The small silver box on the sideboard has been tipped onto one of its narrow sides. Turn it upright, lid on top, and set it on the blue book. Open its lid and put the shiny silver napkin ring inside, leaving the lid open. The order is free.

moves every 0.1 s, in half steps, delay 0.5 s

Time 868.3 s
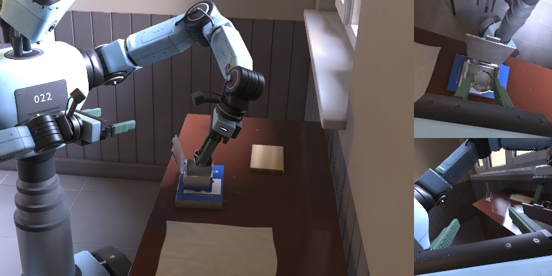C526 R445645575559516579580500440110e350638489 L498664558456590502505500600044e500599627

L491516497
L496524499
L498530500
L498532500
L500532500
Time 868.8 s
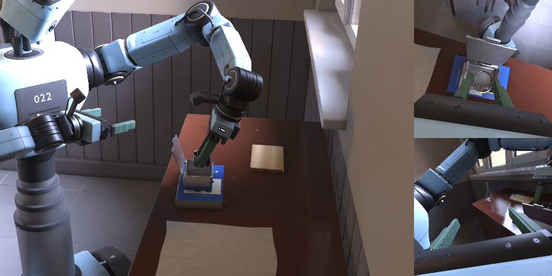C526 R445645575559516579580500440110e350638489 L496664558456590502506500600044e500599627

L500526500
L500516500
L500506500
hold
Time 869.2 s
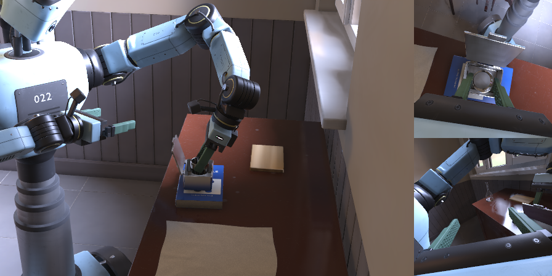C526 R445645575559516579580500440110e350638489 L496670557456590502506500600044e501601626

hold
L500502500
L500508500
L500512500
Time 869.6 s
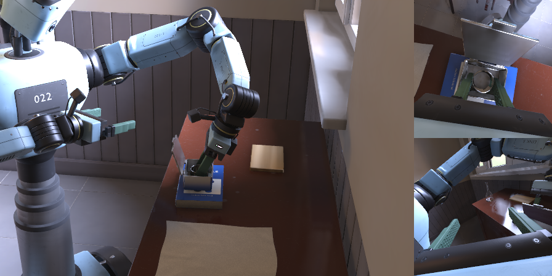C526 R445645575559516579580500440110e350638489 L496674557456590502505500600044e501602626

L500512500
L500500500
hold
hold
hold
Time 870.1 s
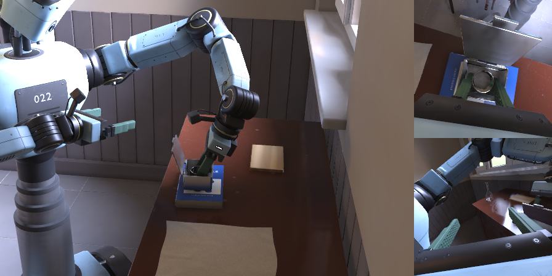C526 R445645575559516579580500440110e350638489 L496675557456590502505500600044e501603625

hold
hold
L500500500500502500510
L500500500500502500505
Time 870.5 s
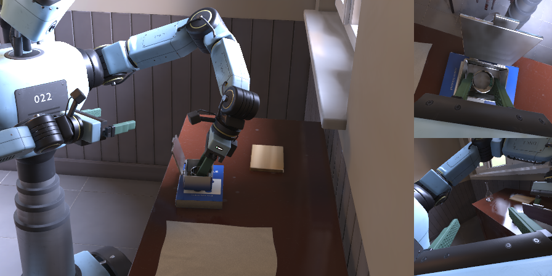C526 R445645575559516579580500440110e350638489 L496675557456590502505500600044e501603625

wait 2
L500498500
L500492500
L500482500
L500468500
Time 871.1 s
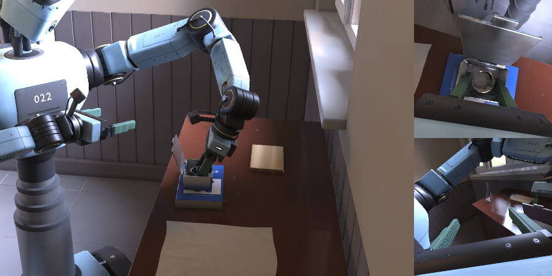C526 R445645575559516579580500440110e350638489 L496675557456590503506500600048e501603625

L504456499
L510444498
L516436499
L524426498
